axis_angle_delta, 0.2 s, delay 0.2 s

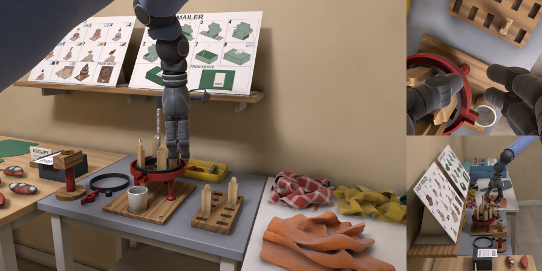R 669 -131 182, 17 4 -98, -77 -61 -16, 26, tips 0 -25 176, 15 23 178, -15 23 178. Base. Camera 141 -581 395, 79 56 -24, 59 -81 3

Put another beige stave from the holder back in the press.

position: 0.7 -3.6 -2.0; rotation: 0.74 0.57 -0.35 18.7; gripper: 2.5; thumb: 0.0 0.0 0.0; index: 0.0 -0.1 0.0; middle: 0.0 0.0 0.0
base: 0.0 0.0 0.0
